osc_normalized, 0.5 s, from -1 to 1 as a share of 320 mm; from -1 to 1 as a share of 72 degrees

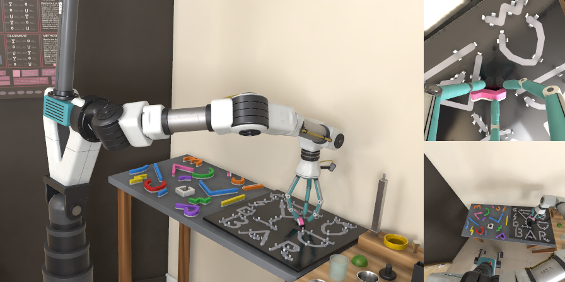R 590 -507 43, 0 0 -100, -90 -44 0, 35, tips 0 -25 200, 21 13 199, -18 12 197. Base. Camera -766 -1399 833, 67 66 -32, 71 -70 5

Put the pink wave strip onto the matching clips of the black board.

[-0.037, 0.023, -0.003, 0.000, 0.000, 0.000, 0.57, 0.000, 0.000, 0.000, 0.000, 0.000, 0.000, -0.005, 0.001, 0.002, 0.000, 0.000, 0.000]
